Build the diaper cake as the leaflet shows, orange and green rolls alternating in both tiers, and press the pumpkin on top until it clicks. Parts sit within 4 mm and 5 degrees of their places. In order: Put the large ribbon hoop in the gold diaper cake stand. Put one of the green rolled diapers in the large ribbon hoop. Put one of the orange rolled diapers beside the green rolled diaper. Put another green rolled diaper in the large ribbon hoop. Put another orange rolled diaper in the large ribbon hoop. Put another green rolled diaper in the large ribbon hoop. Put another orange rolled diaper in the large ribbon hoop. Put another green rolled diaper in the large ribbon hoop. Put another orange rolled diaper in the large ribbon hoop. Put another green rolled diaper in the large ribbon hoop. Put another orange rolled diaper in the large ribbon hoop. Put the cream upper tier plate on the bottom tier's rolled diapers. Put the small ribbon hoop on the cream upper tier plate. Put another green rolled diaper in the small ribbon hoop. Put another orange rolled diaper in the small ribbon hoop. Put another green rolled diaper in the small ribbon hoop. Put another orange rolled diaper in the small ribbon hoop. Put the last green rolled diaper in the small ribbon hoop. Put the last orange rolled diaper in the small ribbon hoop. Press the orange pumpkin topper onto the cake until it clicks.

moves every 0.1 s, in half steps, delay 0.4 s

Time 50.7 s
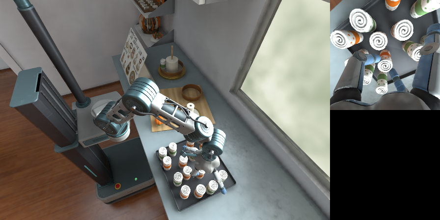C551 R540692320500600500580500559040t500471658i624500638m500530658r376500638e480596345

R500394500i499500501
R498404512
R494426529500504500500
R490452557500508500500
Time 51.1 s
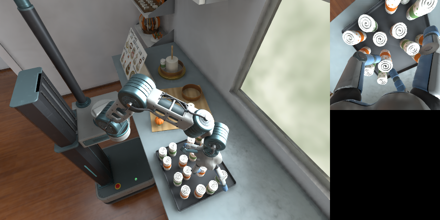C551 R540680320500600500580500559039t500472657i619500642m500530658r380500641e477593347

R484478585502512502500r499500499
R482492602502514502500e466476538
R479496608500514500500e464478539
R477496608500514500500r501500501
